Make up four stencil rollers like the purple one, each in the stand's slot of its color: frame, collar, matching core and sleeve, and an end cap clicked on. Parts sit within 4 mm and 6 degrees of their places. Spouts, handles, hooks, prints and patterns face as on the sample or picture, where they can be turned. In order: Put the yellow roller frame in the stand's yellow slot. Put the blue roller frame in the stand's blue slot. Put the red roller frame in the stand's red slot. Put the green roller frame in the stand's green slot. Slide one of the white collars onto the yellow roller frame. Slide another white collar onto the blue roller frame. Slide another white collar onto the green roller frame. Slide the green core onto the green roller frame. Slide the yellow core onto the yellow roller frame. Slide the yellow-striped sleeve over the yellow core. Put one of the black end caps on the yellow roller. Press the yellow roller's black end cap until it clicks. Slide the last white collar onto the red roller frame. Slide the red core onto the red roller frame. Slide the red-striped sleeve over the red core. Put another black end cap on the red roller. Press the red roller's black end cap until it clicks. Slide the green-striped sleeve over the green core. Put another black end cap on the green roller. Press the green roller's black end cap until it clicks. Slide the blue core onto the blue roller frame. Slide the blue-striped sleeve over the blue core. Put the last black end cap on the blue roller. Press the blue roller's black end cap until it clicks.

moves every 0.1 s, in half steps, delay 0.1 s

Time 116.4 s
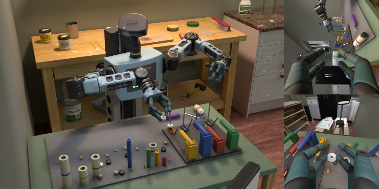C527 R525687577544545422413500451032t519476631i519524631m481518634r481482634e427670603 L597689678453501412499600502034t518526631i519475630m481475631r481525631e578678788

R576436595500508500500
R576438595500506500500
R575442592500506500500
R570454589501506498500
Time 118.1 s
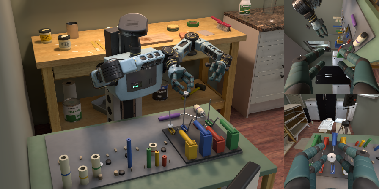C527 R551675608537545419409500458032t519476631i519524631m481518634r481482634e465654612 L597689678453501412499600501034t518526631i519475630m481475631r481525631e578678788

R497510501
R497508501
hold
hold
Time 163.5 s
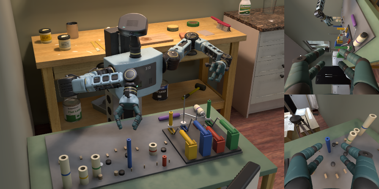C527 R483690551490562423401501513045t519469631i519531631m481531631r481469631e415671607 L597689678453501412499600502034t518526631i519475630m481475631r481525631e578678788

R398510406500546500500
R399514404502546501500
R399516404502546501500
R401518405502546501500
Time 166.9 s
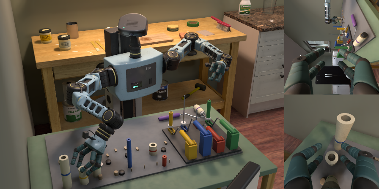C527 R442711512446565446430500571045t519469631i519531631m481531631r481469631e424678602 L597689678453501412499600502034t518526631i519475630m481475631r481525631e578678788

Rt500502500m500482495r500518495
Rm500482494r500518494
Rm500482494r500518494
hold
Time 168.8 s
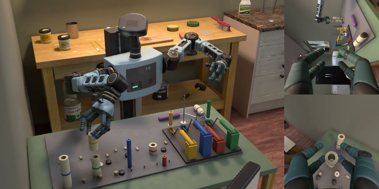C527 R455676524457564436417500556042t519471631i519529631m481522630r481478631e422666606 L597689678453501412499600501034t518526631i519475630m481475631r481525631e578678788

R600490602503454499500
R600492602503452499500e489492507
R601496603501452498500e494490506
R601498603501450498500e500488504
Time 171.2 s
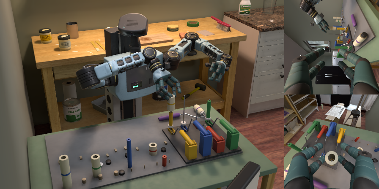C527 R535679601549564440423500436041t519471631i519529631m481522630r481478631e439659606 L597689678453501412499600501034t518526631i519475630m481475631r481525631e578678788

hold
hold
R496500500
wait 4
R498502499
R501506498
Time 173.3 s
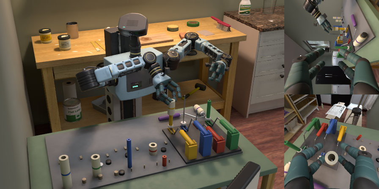C527 R535685601549564441423500436041t519471631i519529631m481522630r481478631e438661604 L597689678453501412499600501034t518526631i519475630m481475631r481525631e578678788

hold
hold
hold
hold
hold
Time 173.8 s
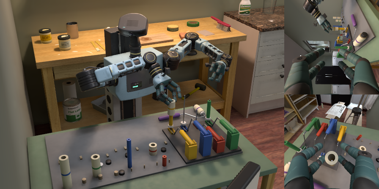C527 R536685600549564441423500436041t519471631i519529631m481522630r481478631e438661604 L597690678453501412499600501034t518526631i519475630m481475631r481525631e578678788

R497498501500500500500m500484495r500516495
R496498502m500493498r500507498
Ri500501500m500501500r500499500
R496500502t500497500i500503500m500503500r500497500
R496504502493504496500t500496500i500504500m500504500r500496500
R495510504485508491500t500497500i500502500
R493518508476514486500m500505500r500495500
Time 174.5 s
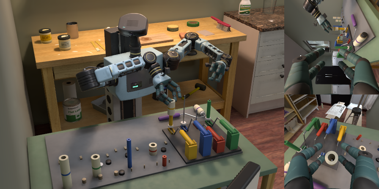C527 R535685601549564440423500437045t519469631i519531631m481525630r481475631e438661604 L597689678453501412499600501034t518526631i519475630m481475631r481525631e578678788

R492524509469518481500m500505500r500495500
R493526512466522479500m500504501
R493526512464522478500m500503501
R493526512465522477500
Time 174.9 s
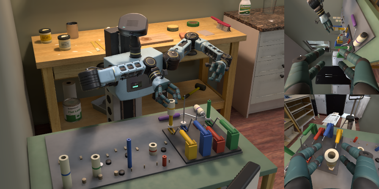C527 R535688601548549427417498444047t519468631i519532631m481530630r481470631e441661604 L597689678453501412499600501034t518526631i519475630m481475631r481525631e578678788

R494526510465520477500e559486510
R494522510470516480500e556474520
R495518509474514485500e552470522
Re535476519
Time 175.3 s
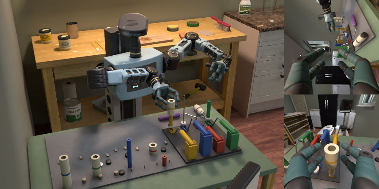C527 R534692603543527414411499455047t519468631i519532631m481531631r481469631e450659606 L597689678453501412499600502034t518526631i519475630m481475631r481525631e578678788

R496504502491504495500
hold
hold
hold
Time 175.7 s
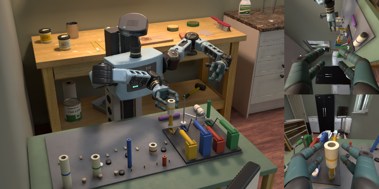C527 R534693603541519411409500458047t519468631i519532631m481531631r481469631e454656608 L597689678453501412499600501034t518526631i519475630m481475631r481525631e578678788

hold
R498500503500502500500t500512500i500488500m500489500r500511500
Rt500508499i500488498m500487498r500512498e507488509
Rt500503500i500496500m500496500r500503500
Rt500505500i500499500m500495500r500504500
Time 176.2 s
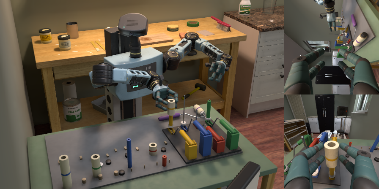C527 R534693604541519411409500458033t519476631i519525631m481524631r481476631e455656608 L597690678453501412499600501034t518526631i519475630m481475631r481525631e578678788

Rt500511497i500485496m500486496r500514496
R497498501502500501500t500523491i500467485m500468485r500532486
R498498499507500504500t500530485i500455473m500457473r500542474e495492504
R498500496510500506500t500526488i500460477m500461477r500538479e490488505
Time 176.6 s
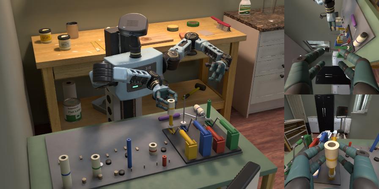C527 R533693604541519411409500459027t519479630i519523631m481521631r481479630e455655609 L597689678453501412499600501034t518526631i519475630m481475631r481525631e578678788

R498508496511500504500t500523489i500463479m500463479r500535481
R497514498t500521491i500465482m500466482r500533483
R497522498i500466483m500467483r500532484
R499526497t500520492r500531485
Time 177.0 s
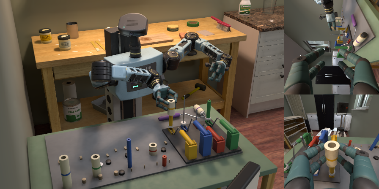C527 R534694603540525412409500459026t519480630i519522630m481521630r481480630e454654609 L597689678453501412499600501034t518526631i519475630m481475631r481525631e578678788

Ri500467483
Rt500519492m500468483r500530485
hold
hold
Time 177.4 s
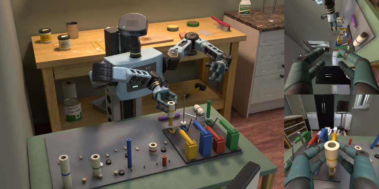C527 R534696603540525412409500459026t519480630i519522630m481521630r481480630e455655609 L597689678453501412499600501034t518526631i519475630m481475631r481525631e578678788

R497518498502500504500
R496530495504500505500t499520492i500466483m500467483r500531485
R496546495
R498554496e519508500
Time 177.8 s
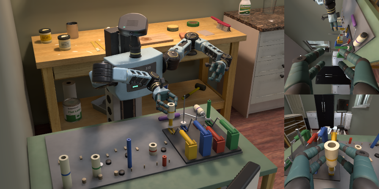C527 R534699603540527412409499459026t519479630i519522630m481521630r481480630e455655609 L597689678453501412499600501034t518526631i519475630m481475631r481525631e578678788

R497558498e526500507
R497554498e525496508
R497542498
R497532498
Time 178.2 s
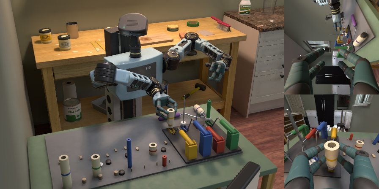C527 R533707603540527412409499459026t519479630i519522630m481521630r481480630e458656609 L597689678453501412499600501034t518526631i519475630m481475631r481525631e578678788

R497524498
R497520498
R497516498
hold
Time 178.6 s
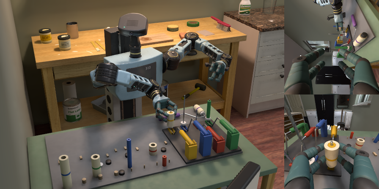C527 R533709603540527412409499459026t519479630i519522630m481521630r481480630e460656609 L597689679453501412499600501034t518526631i519475630m481475631r481525631e578678788

R499510497
R498504499
hold
hold
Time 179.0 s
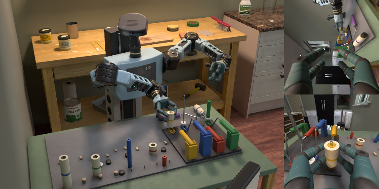C527 R533709603540527412409499459026t519479630i519522630m481521630r481480630e460656609 L597689678453501412499600501034t518526631i519475630m481475631r481525631e578678788

hold
hold
R498500499500500500500
hold
hold
hold
R497500501
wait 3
Rt500515495i500476490m500476490r500523491
Rt500504499i500493498m500493498r500507498
Rt500499500i500501500m500501500r500499500
Rt500497500i500503500m500503500r500497500
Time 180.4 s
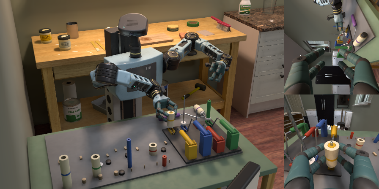C527 R534709603539527412409499459028t518478630i519523630m481522631r481479630e460656609 L597689678453501412499600501034t518526631i519475630m481475631r481525631e578678788

Rt500495500i500505500m500506500r500495500
Rt500492500i500507500m500509500r500492500
Rm500507500r500492500
Rt500496501r500495501
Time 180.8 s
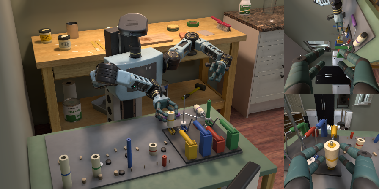C527 R534709603539527412409499459040t518472630i519528631m481528631r481473630e460656609 L597689678453501412499600501034t518526631i519475630m481475631r481525631e578678788

R497498501
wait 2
R497494501
R497488498
R496472500
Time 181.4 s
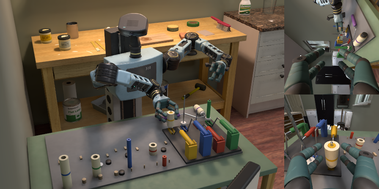C527 R534709603539527412409499459045t518469631i519531631m481531631r481469631e460656609 L597689678453501412499600501034t518526631i519475630m481475631r481525631e578678788

R497452501
R497422501
R493398496502502501500
R475394480504506500500
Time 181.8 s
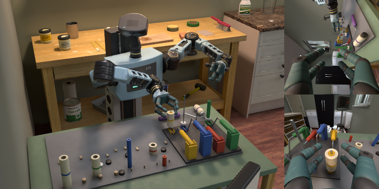C527 R533700602539528412409499459045t518469631i519531631m481531631r481469631e456653610 L597689678453501412499600501034t518526631i519475630m481475631r481525631e578678788

R450408458509514501500
R427448435514522499500
R410488420516528500500e412514491
R401520412517532499500e416526489
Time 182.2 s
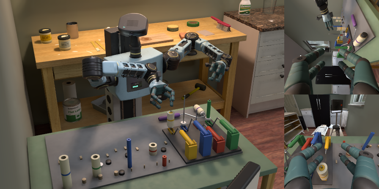C527 R525687595532533411406501466045t518469631i519531631m481531631r481469631e443650611 L597689678453501412499600501034t518526631i519475630m481475631r481525631e578678788

R397534410519534500500
R396540412519534500500
R396540412521534501500
R396542412520534502500
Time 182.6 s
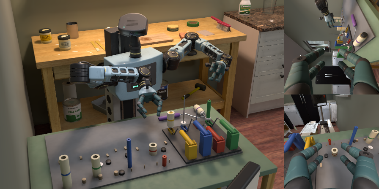C527 R509692580516543411401503484045t518469631i519531631m481531631r481469631e429655609 L597689678453501412499600501034t518526631i519475630m481475631r481525631e578678788

R397540410520534502500
R397542410518534501500e440540506
R397540410519534500500e445536509
R396540412519534500500e453534509
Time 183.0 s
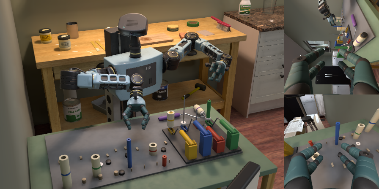C527 R492699565499553415400503503045t518469631i519531631m481531631r481469631e418663609 L597689678453501412499600501034t518526631i519475630m481475631r481525631e578678788

R396540412519534500500e460532509
R401542412518532501500
R405544417518530501500
R416550426515528502500
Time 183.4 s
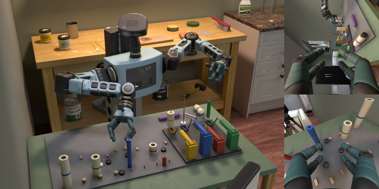C527 R475706551484562423403502522045t518469631i519531631m481531631r481469631e410668610 L597689678453501412499600502034t518526631i519475630m481475631r481525631e578678788

R429554439512522500500
R452554460506516501500
R473548479
R488532493
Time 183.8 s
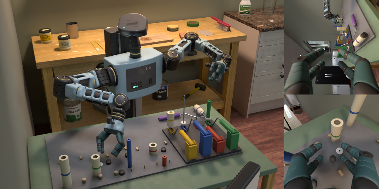C527 R464715541475567430406500534045t518469631i519531631m481531631r481469631e408672610 L597689678453501412499600502034t518526631i519475630m481475631r481525631e578678788

hold
R497506501500500500500
hold
hold
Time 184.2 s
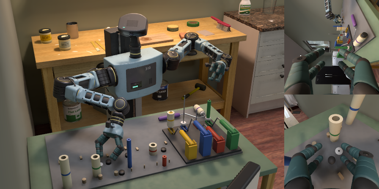C527 R463719541474567430406499535045t518469631i519531631m481531631r481469631e408674610 L597689678453501412499600501034t518526631i519475630m481475631r481525631e578678788

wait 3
R502498501
hold
hold
R499498502
hold
hold
R500512504501500498500r500501500
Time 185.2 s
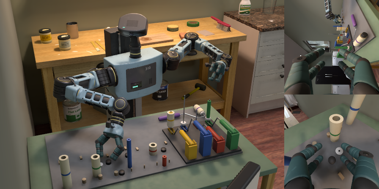C527 R464718541474567430406499535045t518469631i519531631m481531631r481469631e408674610 L597689678453501412499600502034t518526631i519475630m481475631r481525631e578678788

R498524508t500506499i500491499m500491499r500510498
R498532508t500503500i500497501m500497501r500503500e494518499
R497530505t500508498i500489498m500489498r500512497
Rt500500501i500501501m500501501r500498501
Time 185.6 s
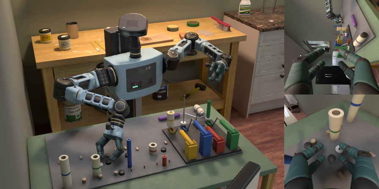C527 R463722542474567431406500535037t518473631i519527631m481526631r481474631e408675610 L597689678453501412499600502034t518526631i519475630m481475631r481525631e578678788

R499510502
Rt500497501r500495501
hold
hold
hold
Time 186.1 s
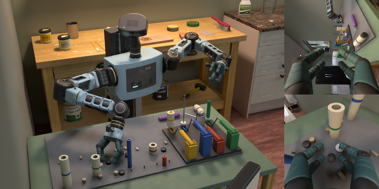C527 R463724542474567431406500535038t518473631i519527631m481527631r481473631e408676609 L597689678453501412499600502034t518526631i519475630m481475631r481525631e578678788

Rt500505500i500495500m500493501r500507501
Rr500506502
Ri500496500m500493501r500506502
Rm500491500r500508500
Rm500491499r500510499
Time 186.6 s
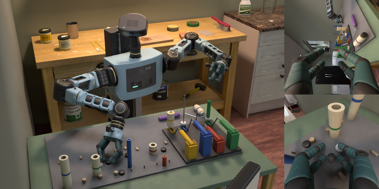C527 R463724542474567431406500535029t518477631i519523631m481521632r481478633e408676609 L597689678453501412499600502034t518526631i519475630m481475631r481525631e578678788

Rm500490499r500510499
Rm500489498r500511498
hold
Rr500511497
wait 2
R501482503
R506464506498498499500
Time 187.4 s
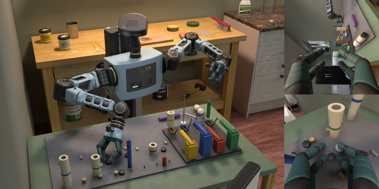C527 R463724542474567431406500535029t518477631i519523631m481517634r481482633e408676609 L597689678453501412499600501034t518526631i519475630m481475631r481525631e578678788

R526446523498488499500
R549436543498478499500
R571438564500470500500
R585442577500464500500
